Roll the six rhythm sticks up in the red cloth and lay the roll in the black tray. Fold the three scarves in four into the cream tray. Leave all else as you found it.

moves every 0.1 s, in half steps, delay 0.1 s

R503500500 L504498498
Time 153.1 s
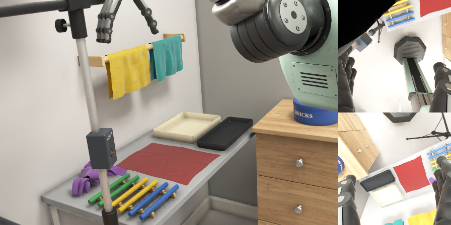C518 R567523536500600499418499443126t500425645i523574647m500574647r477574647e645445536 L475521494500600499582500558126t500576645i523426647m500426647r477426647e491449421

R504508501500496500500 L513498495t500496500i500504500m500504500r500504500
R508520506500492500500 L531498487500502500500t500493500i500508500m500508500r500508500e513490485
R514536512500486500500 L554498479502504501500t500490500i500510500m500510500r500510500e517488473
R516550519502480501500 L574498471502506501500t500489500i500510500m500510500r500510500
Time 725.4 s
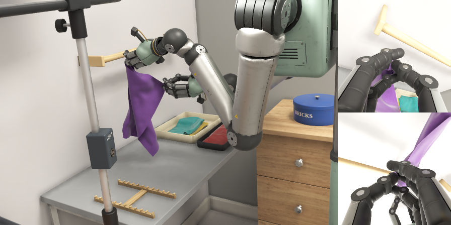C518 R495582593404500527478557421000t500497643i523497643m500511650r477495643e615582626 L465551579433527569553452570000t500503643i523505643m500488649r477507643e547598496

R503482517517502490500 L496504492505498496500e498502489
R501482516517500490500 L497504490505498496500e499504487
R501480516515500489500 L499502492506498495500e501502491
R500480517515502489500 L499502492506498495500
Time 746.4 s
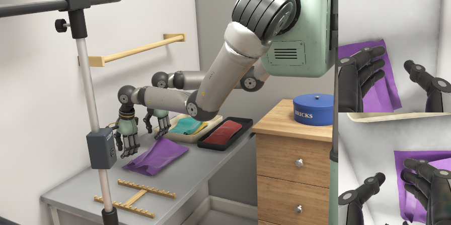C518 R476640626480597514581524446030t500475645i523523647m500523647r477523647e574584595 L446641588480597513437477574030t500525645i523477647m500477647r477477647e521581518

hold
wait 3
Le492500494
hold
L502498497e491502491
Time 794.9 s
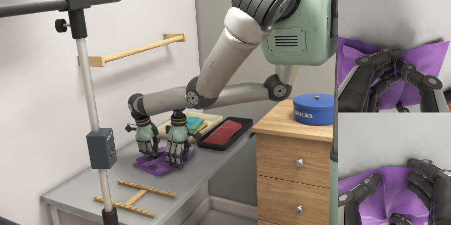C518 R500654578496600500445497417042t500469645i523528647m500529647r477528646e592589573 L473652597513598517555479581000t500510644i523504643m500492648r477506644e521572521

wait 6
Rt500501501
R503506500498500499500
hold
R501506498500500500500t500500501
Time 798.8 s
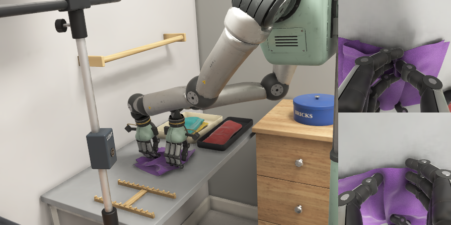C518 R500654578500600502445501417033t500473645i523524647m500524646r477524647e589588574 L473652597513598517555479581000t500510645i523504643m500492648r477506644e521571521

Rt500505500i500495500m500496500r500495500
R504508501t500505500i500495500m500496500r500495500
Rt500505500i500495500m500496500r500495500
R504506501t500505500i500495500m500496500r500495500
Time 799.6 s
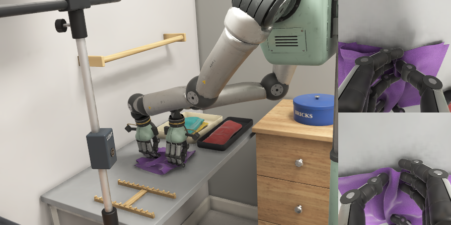C518 R500654578500600502445502417016t500482645i523514646m500516646r477514647e589588575 L473652597513598517555479581000t500510645i523504643m500492648r477506644e521571521

Rt500504500i500496500r500495500
Rt500504500i500495500m500496500r500495500
R503508500t500499500i500495500m500496500r500495500
Rt500498500i500495500m500496500r500495500
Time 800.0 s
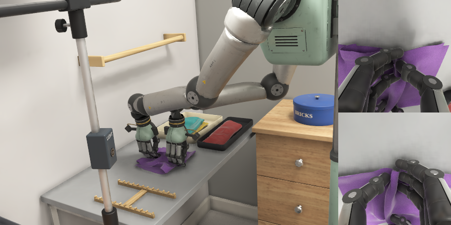C518 R500654578500600502445502417010t500485645i523509646m500513646r477509647e589588575 L473652597513598517555479581000t500510645i523504643m500492648r477506644e521571521

Ri500495500m500496500r500495500
Ri500495500m500496500r500495500
R504506501i500496500m500496500r500496500
Ri500496500m500496500
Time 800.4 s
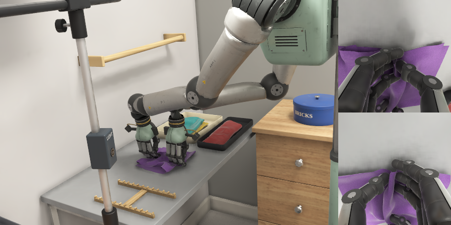C518 R500654578500600502445502417006t500484644i523503646m500507646r477502647e589588574 L473652597513598517555479581000t500510645i523504643m500492648r477506644e521571521

Rm500496500
Rm500496500
Rm500496500
Rm500495500
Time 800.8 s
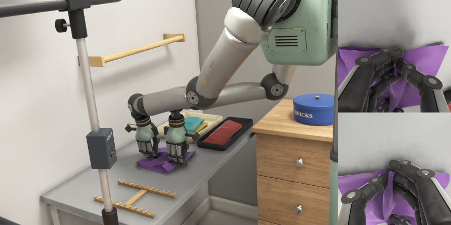C518 R500654578500600502445502417003t500483644i523500646m500504646r477501647e589588574 L473652597513598517555479581000t500510645i523504643m500492648r477506644e521571521

Rt500505499i500498499m500498499r500497499
Rt500511496i500495497m500496497r500494497
Rt500515494i500493496m500494496r500492496
Rm500493497
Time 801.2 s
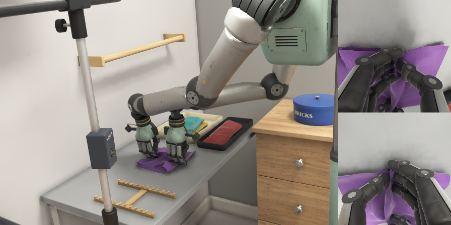C518 R500654578500600502445502417001t500485644i523496644m500504646r477498646e589588575 L473652597513598517555479581000t500510644i523504643m500492648r477506644e521572521

Ri500497499
hold
hold
R504500498 L503494500
R504494498499500502500 L503490500497498500500
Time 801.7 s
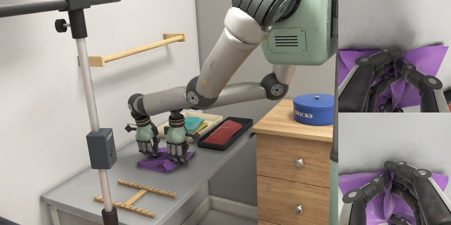C518 R500654578500600502445502417001t500486644i523493643m500505646r477497645e589588575 L473652597513598516555479581000t500510644i523504643m500492648r477506644e521572521

R503486500498500503500 L502482501496498502500
R504478501499500504500 L502476501496500502500
R503474500499500504500m500490496 L503474500496500502500
R503474502499500504500 L503474500496500502500
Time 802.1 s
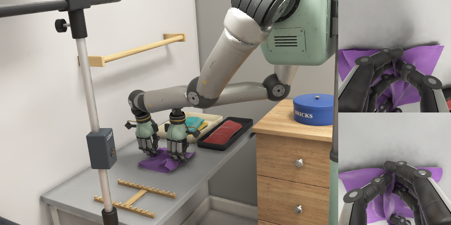C518 R500651578497600501445500417001t500488643i523493643m500506647r477496644e591588574 L473649597512598514554482582000t500509644i523504643m500492648r477506644e522572521

R502476501499502504500 L503476500496500502500
R502476501500502507500 L501476498496500502500
R502476501 L501478498496500502500
R504476501499500504500 L502478501496500502500
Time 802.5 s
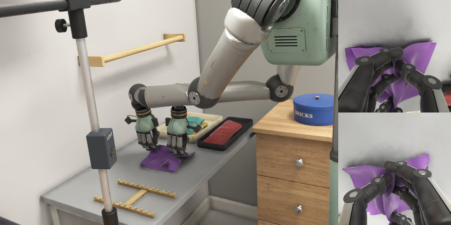C518 R500645579493600501444497417001t500488643i523493643m500506647r477496644e593589573 L473644597511599511555485582000t500509644i523504643m500492648r477506644e523572521

R503480500499500504500 L502480501496500502500m500513495
R503486500500500503500 L501486498
R502492501 L501492498497500500500
hold
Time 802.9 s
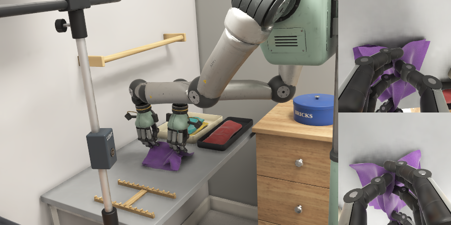C518 R501642579491600501444495417001t500488643i523493643m500506647r477496644e595590572 L473641597510599508555488583000t500509644i523504643m500491648r477506644e523572521

R501498498
hold
hold
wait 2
Le490494500
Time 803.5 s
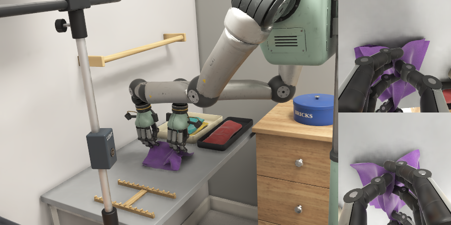C518 R501642579491600501444496417001t500488643i523493643m500506647r477496644e595590572 L473640597510599508555488583000t500509644i523504643m500491648r477506644e523571522

hold
R501494498 L501494498e487492501
R503484500500500503500 L501484498e489492502
R503474500501500506500 L501472498
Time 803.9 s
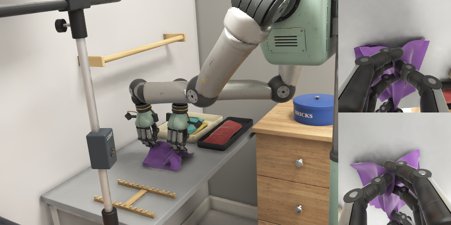C518 R500641579491600501444496417001t500488643i523493643m500506647r477496644e595590572 L473640597510599508555488583000t500509644i523504643m500491648r477506644e521571521

R504462501500500507500 L502460501497500500500
R506452502500500507500 L502454501496500499500
R507452505501500508500 L500452500496500499500
R506456509503496510500 L498456499497498500500
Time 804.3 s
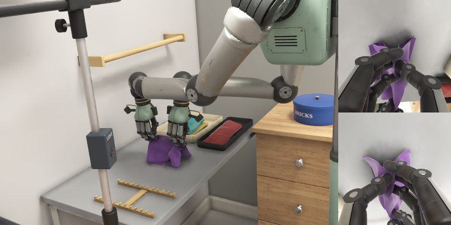C518 R501634579486599501445493417001t500488643i523493643m500506647r477496644e597590570 L473633597509599506555490583000t500509644i523504643m500491648r477506644e522570523

R507464515507486507500 L497464498497496500500
R507474517511478505500 L496476495499496502500
R508482520514476505500 L495482497499494502500
R508488523513476502500 L495486494500494500500
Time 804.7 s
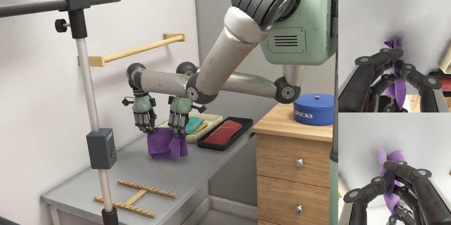C518 R502626582480598504454494412001t500488643i523493643m500506647r477496644e599591571 L472625597509600505553491584000t500509644i523504643m500491648r477506644e522570524

R507488525513474502500 L493484495502492501500
R504486525513474502500 L493486493502490501500
R502486526512476504500 L493488493500490503500
R499488526513476502500 L493488493500492503500
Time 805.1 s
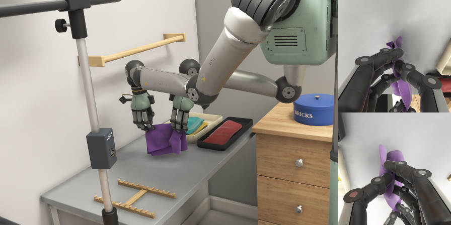C518 R503623589477597510474503404001t500488643i523493643m500506647r477496644e601591574 L470622596508600506547491588000t500509644i523504643m500491648r477506644e522570523

R496488527513476502500 L492486494500490503500
R493488527513474502500 L490488493502488501500
R493488524513476499500 L491488491503488502500
R490488525513476499500 L491488491504486505500
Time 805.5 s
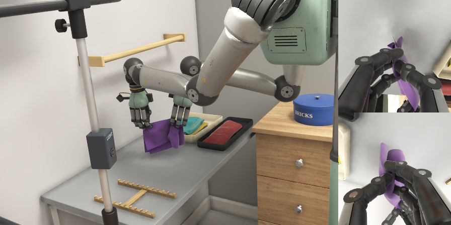C518 R501621594473595514490511401000t500488643i523493643m500506647r477496644e600591577 L468620595506600507541491591000t500508644i523504643m500491648r477506643e522571522

R487488525513476499500 L491488491504484505500
R486488524513476499500 L491490489504484505500
R484490523513474499500 L490488490505482506500
R481490523513474499500 L490490490505482506500
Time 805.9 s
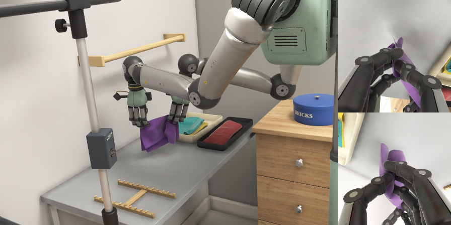C518 R498619600472594518509521403000t500488643i523493643m500506647r477496644e597590581 L466618593501599510530490595000t500508644i523504643m500491648r477506643e523573520

R478488524510474500500 L491490489504480508500
R476488524510474500500 L491488489506478509500
R473488520510474500500 L491488489507478507500
R472486522510474500500 L491488489507476507500
